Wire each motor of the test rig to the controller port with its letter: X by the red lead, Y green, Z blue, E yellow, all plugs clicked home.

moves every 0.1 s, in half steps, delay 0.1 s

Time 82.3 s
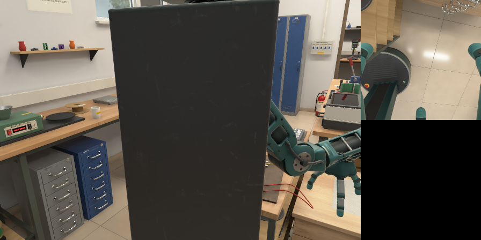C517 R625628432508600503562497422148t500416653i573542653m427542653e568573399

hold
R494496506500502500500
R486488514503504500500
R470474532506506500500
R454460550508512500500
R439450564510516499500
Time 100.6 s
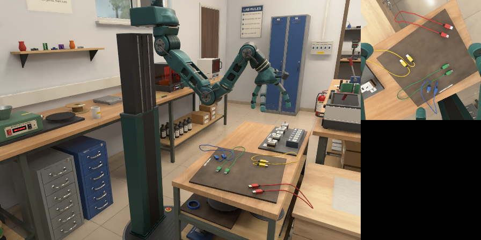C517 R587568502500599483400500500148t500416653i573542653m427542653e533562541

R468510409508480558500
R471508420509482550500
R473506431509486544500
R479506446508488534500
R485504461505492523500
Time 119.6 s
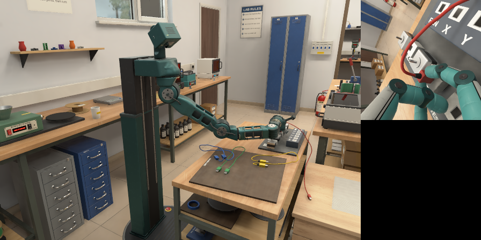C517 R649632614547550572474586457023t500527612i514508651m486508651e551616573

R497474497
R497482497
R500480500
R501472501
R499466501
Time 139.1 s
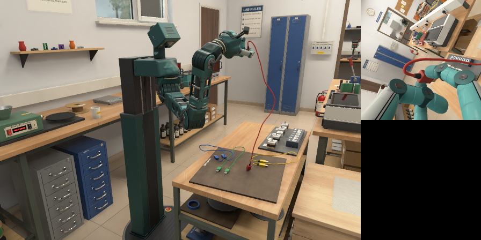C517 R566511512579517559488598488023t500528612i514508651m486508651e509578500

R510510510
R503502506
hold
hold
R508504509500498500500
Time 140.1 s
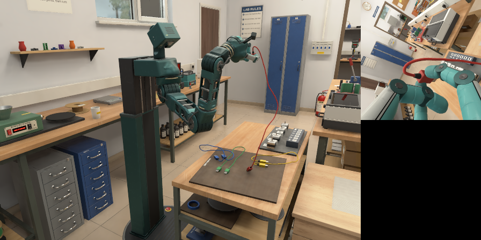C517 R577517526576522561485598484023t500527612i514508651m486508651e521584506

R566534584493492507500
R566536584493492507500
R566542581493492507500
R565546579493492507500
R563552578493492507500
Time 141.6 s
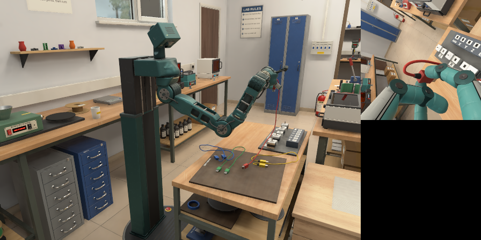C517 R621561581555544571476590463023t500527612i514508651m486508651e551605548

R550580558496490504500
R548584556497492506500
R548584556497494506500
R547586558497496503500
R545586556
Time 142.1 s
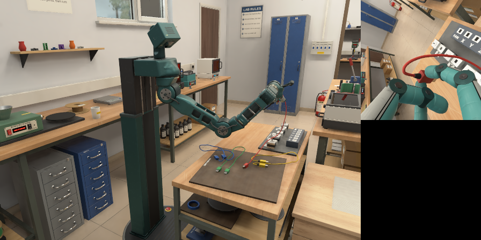C517 R635584598547549573475587458023t500527612i514508651m486508651e552611562

R544588555
R544588552
R540592548
R536594543
R527590535
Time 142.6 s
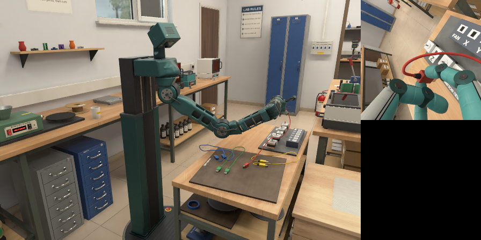C517 R645605610547550573475587457023t500527612i514508651m486508651e552615569

R519580526
R510568513
R504554504
R500538500
R500524500
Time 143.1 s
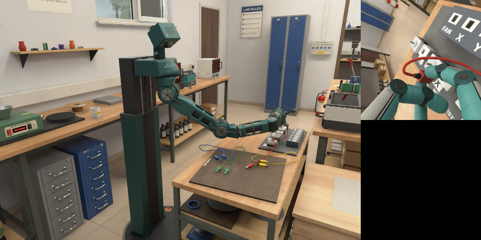C517 R648624615547549573475587458023t500527612i514508651m486508651e551616573

R500510500
hold
hold
R501506499
R503512497
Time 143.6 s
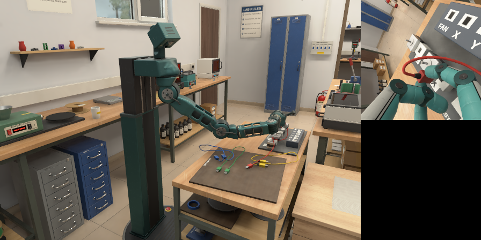C517 R648626615548549573475587457023t500527612i514508651m486508651e551616573

R503514497501500501500
R503510497
R501510499
R500512500
R500514500
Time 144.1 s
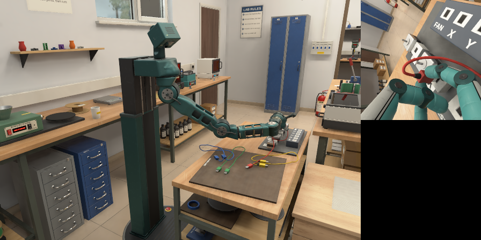C517 R649629614547549573474587458023t500527612i514508651m486508651e552616572

R500514500
R501512501
R501514501
hold
hold
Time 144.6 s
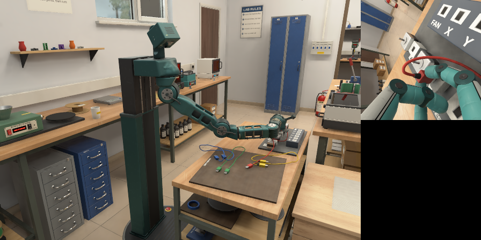C517 R649631614547549573475587458023t500527612i514508651m486508651e552615572

hold
hold
R501516501
R501522504
R503524506
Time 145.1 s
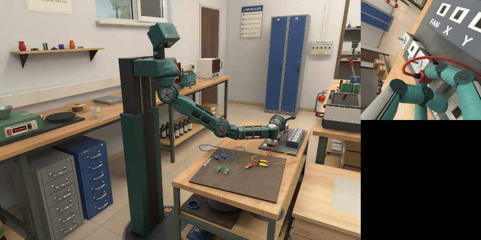C517 R649632614547549573475587458023t500527612i514508650m487508650e552615572

R503526506
R504530504
R506532506
hold
hold
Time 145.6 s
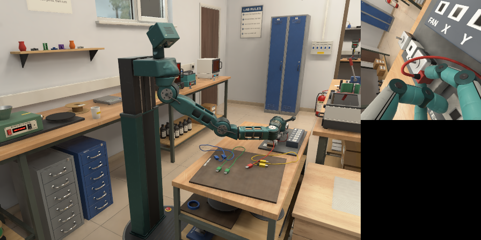C517 R649633614548548574475588459023t500527612i513508650m486508650e553614572

R503516503
R501508501
R500504500
R500500500
R500498500
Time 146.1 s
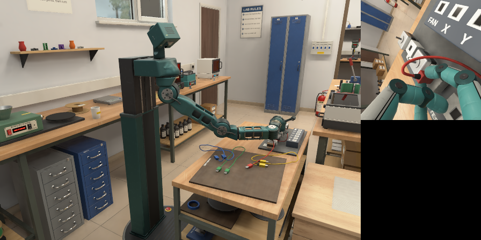C517 R649633614547549573474587458023t500527612i514508650m486508650e552615572

R500496500
hold
R500496500
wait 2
Ri509505499m491505499
Ri508505498m492505498
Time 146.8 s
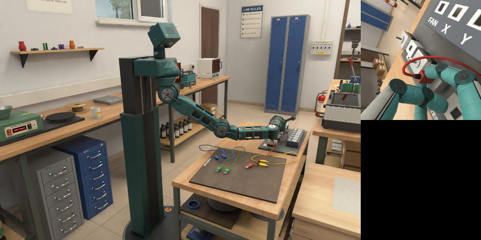C517 R649633614547549573474587458025t500528612i515508650m485509650e552615572

Ri508505498m492505498
Ri506503501m494503501
Ri501501503m499501503
Ri498499503m502499503
Ri497498502
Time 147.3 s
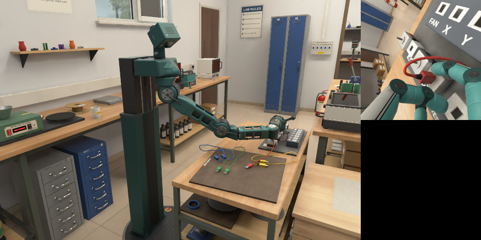C517 R649632614547549573474587458037t500527612i523513650m477513651e552615572

R500500500i498499501m502499501
hold
Ri500500501
hold
hold
R499490499
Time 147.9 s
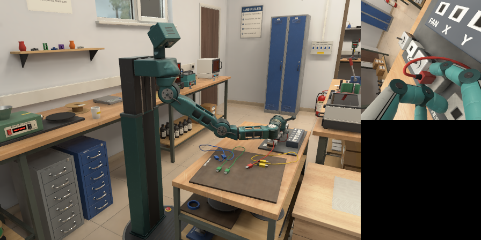C517 R649633614547549573474587458034t500527612i521512653m479512652e552615572

R497476497
R490458484
R482446473
R477440464
R475440463
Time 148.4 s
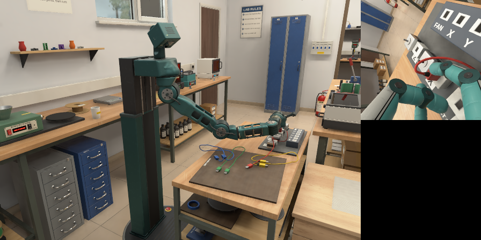C517 R647625612547549573474587458034t500527612i521512653m479512652e550617571

R481456471
R488472481
R493488493
hold
hold
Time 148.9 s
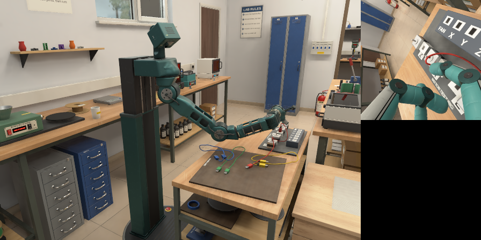C517 R643615605547549573474587458034t500527612i521512653m479512652e548619568

hold
R500496500
R500488500e500488500
R500476500e500474500
R500462500e500460500
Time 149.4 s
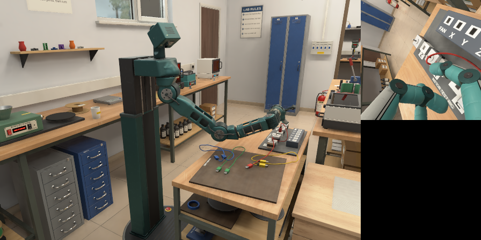C517 R643614605547549573474587458034t500527612i521512653m479512652e549618568

R500452500e501454499
R500444500e501452499
R500446500e501454499
R500452500e500456500
R500456500e500456500
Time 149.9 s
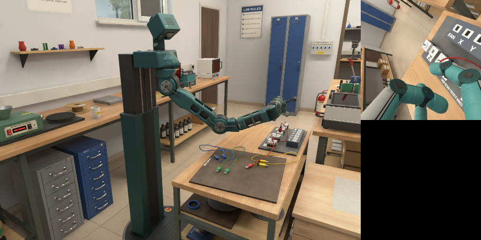C517 R643602605547549573474587458034t500527612i521512653m479512652e549607568

R500456500e500456500
R500460500e500458500
R500460500e500458500
R500458500e500458500
R500458500e500458500
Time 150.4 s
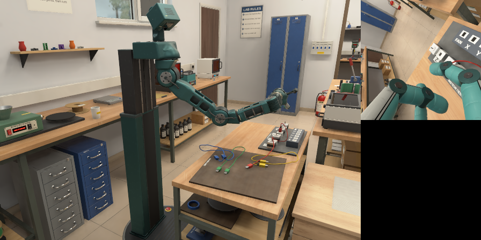C517 R643591605547549573474587458034t500528612i521512653m479512652e549596568

R499460499e500458500
R499458499e500456500
R500456500e500456500
R500458500e500458500
R500466500e499460501
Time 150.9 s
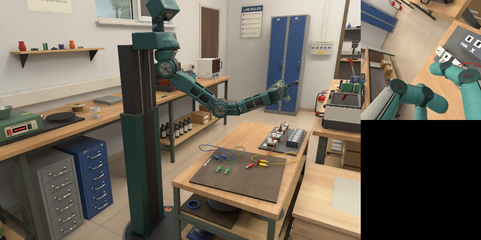C517 R643579605547549573474587458034t500527612i521512653m479512652e549583568

R500478500e497468500
hold
hold
hold
hold
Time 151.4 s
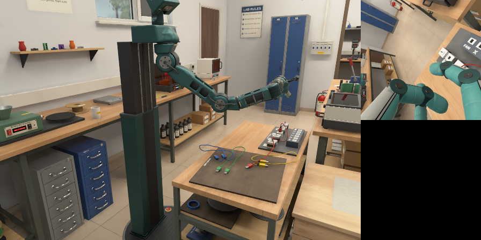C517 R643575605547549573474587458034t500527612i521512653m479512652e548579568

hold
B500500499
B499500495
B497500488
B495500479
R499498499 B492500470
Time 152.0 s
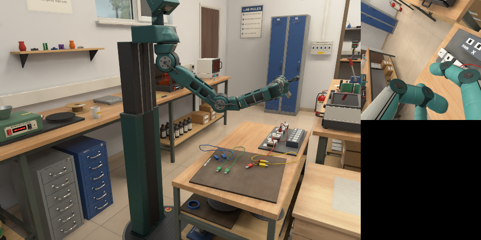C517 R643575603548549572474587458034t500527612i521512653m479512652e548579567

R497498497 B490500462
B489500455
B488501449
B485501442
R500500497 B483501436
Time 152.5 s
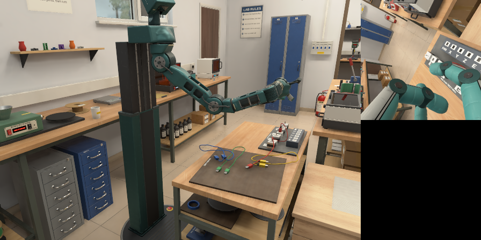C517 R639575581558549565468587462034t500527612i521512653m479512652e540579558

B482501430
B481501425
B480502421
B479502417
B479502415
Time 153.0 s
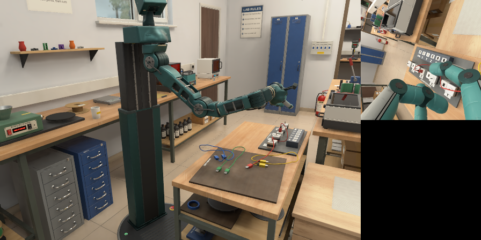C517 R621575538574549547459587473034t500527612i521512653m479512652e517578543

B478502414
R500498500 B478502412
B478502411
B478502411
B478502413
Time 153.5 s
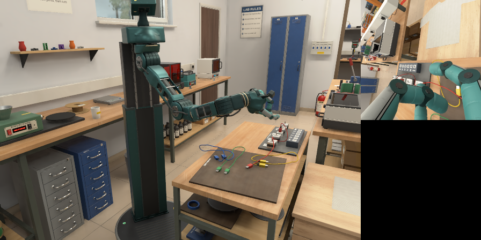C517 R588575499584549522453587487034t500527612i521512653m479512652e491578536

B478502415
B479502418
B480502420
B481502424
B482502429
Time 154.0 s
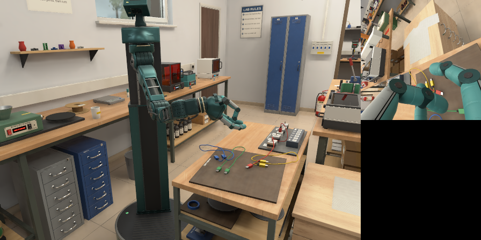C517 R547575473587549496451587501034t500527612i521512653m479512652e465578537

B483501435
R501500501 B485501441
B486501446
B488501453
R501502499 B490501460
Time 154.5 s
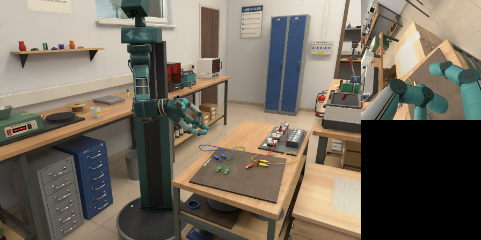C517 R516575464584549479452587511034t500527612i521512653m479512652e451578541

R503502500 B493501469
B494501476
R503500500 B496501484
R503500500 B498501492
B499501500
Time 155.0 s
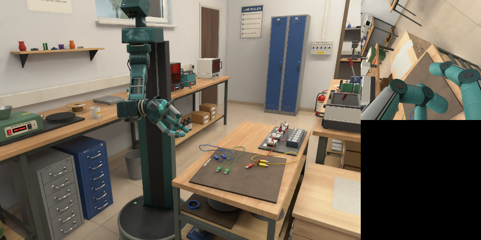C517 R500575461582549470453587516034t500527612i521512653m479512652e443579545

B498501509
B495501518
B493501528
R504498504 B491500537
B489500546
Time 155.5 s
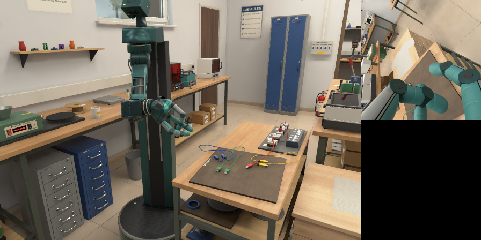C517 R506575464583549473453587515034t500527612i521512653m479512652e447579547

R504500502 B486500552
B484500559
R501498501 B483500567
B481499574
B479499580
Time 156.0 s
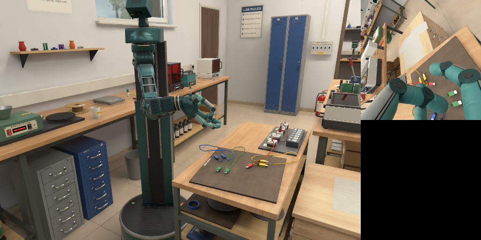C517 R541575488586549490451587505034t500528612i521512653m479512652e468579558

B478499585
R500498503 B478498589
B477498593
R501500501500498500500 B476498594
B475498595
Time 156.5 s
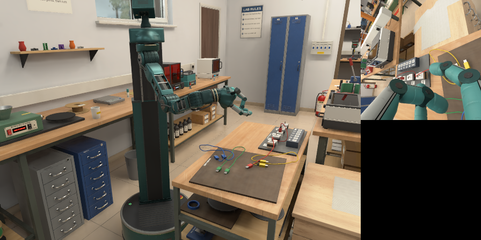C517 R580575532586549515452587490034t500527612i521512653m479512652e490579578

B476498595
B476498595
B476498593
B476498590
B477498587
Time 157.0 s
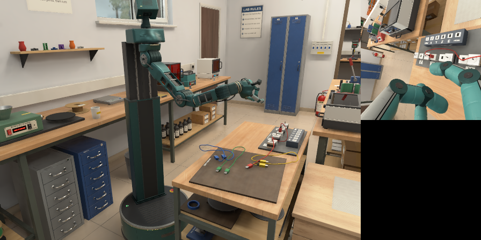C517 R606575590576549541457587476034t500527612i521512653m479512652e506578606

B479498583
R499500499 B480498578
B481498571
R499500496 B483498564
B485498556
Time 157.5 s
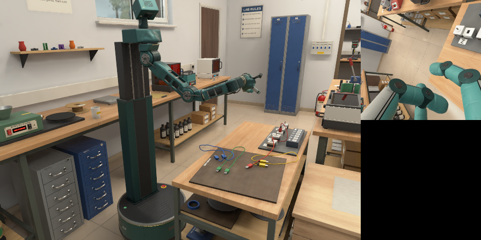C517 R613575644563549560465587465034t500527612i521512653m479512652e513578632

B487499549
R500500497 B488499540
B491499532
R500500497500502500500 B493499524
R500500497 B496499515
